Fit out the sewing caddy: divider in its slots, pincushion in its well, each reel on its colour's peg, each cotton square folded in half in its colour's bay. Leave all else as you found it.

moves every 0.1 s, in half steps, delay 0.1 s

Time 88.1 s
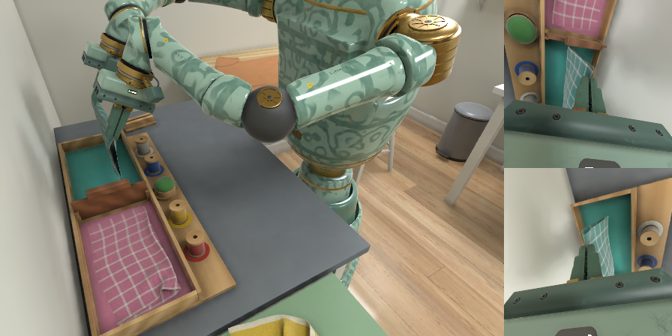C538 R400594434452584474573555542002e447539517 L423595390454585474427447457002e509561367

R428532469492500515500 L427532472490500515500
R438538468493500512500 L437538471493500512500
R448544472495498510500 L448544474495500512500
R480550487498498501500 L478548488499502502500
R514552504503500491500 L512552507504502493500
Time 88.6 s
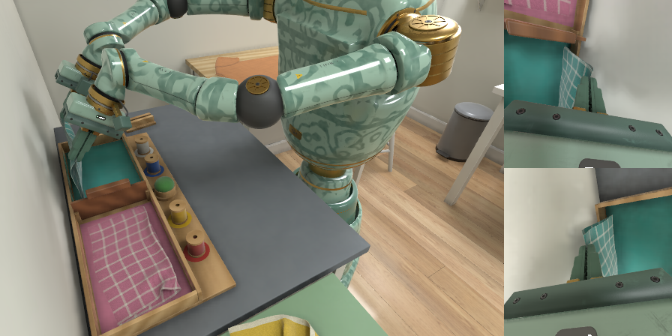C538 R385603428446578469567562540002e446546509 L409604383447579469432438460002e506561376

R537550518508500485500 L537550520508500485500
R547548524511500482500 L547548524511500480500
R547546526511500480500 L545546526511500480500
R543546525511500480500 L543544525511500480500
R540544522511500480500 L540544522511500480500
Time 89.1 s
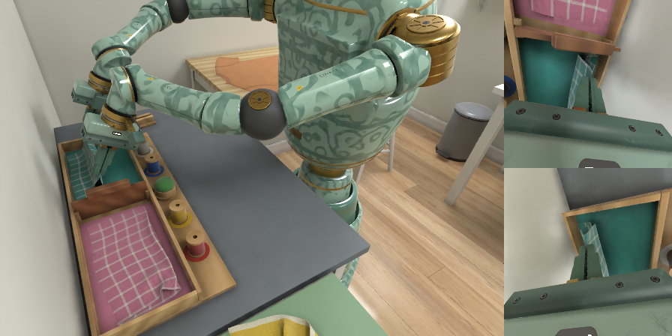C538 R395616433458588476576548544002e446550510 L418617389459588476424453456002e508567376

R537542518509500483500 L537542518509500483500
R534542517510500485500 L535542519510500485500
R532544517509500483500 L530542518510500485500
R530542516509500483500 L530542516509500483500e501508510
R527538515508500485500 L527538515508500485500e500506508
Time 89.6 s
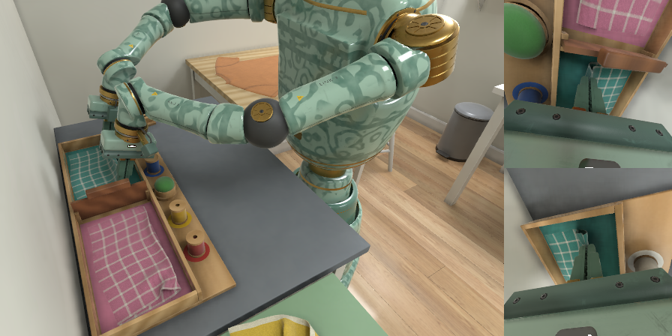C538 R404630439474596486583529548002e446554509 L428630395475596486417471452002e510573378

R517522509506500492500 L515522510
L507506504501500498500
hold
hold
R500498500498500501510 L500500500500500500510
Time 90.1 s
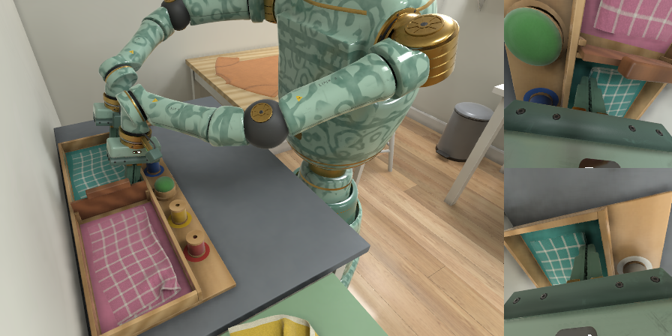C538 R406633440478597488584525548002e446555508 L430633396478597488416475451002e510574378

hold
R500498500500500500500
hold
hold
hold
